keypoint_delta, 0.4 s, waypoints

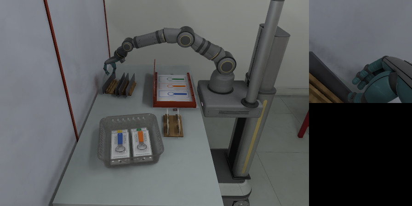R -259 639 1274, -7 100 2, -98 -7 20, 15, tips 13 26 104, 20 53 106, 5 53 105. Base. Camera 731, 0 55 83, 100 0 0

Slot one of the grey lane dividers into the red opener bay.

R488526501t500500500i500500500m500500500 B500500500
